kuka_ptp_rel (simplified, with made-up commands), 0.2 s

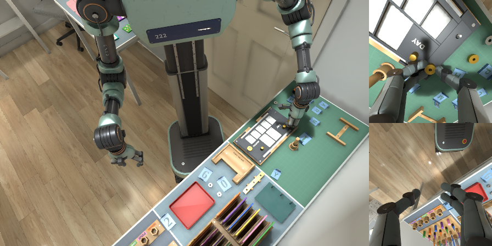R joints -5 11 114 12 -109 -85, 380 -280 203, 0 0 -100, 0 100 0, 41, tips 0 -30 145, 12 28 147, -12 28 147. L joints -33 40 94 38 -60 -16, 224 450 44, 0 0 -100, -95 31 0, 13, tips 0 17 145, 12 -14 146, -12 -12 146. Torso joints 910. Base. Camera 738 -23 1069, -50 -2 -87, 12 99 -10

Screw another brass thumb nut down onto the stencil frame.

R: GRIP(41.5)
L: PTP_REL {A1 -0.27, A2 0.32, A3 0.32, A4 0.19, A5 0.03, A6 0.25}
L: GRIP(0.0)
L: SET_thumb({thumb_x 0.0, thumb_y 1.9, thumb_z 1.0})
L: SET_index({index_x 0.0, index_y -1.2, index_z 0.3})
L: SET_middle({middle_x 0.0, middle_y -1.0, middle_z 0.3})
